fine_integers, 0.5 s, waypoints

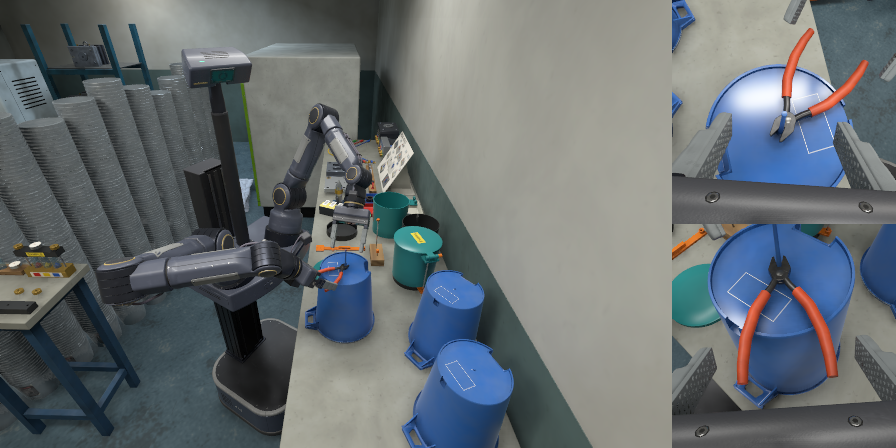R 429 -132 273, 17 70 -69, 97 -24 0, 110. L 451 -6 309, 18 -62 -76, -96 -28 0, 80. Base. Camera 843 -719 908, -44 72 -54, 85 52 0
42881,-13217,27271,-19778,-15505,-8468,11000,45062,-573,30871,20904,-15738,7616,8017,0,0,0

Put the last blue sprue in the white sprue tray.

42841,-13196,25031,-19732,-15538,-8433,11000,45059,-550,30868,20906,-15737,7618,8017,-4,-5,-1
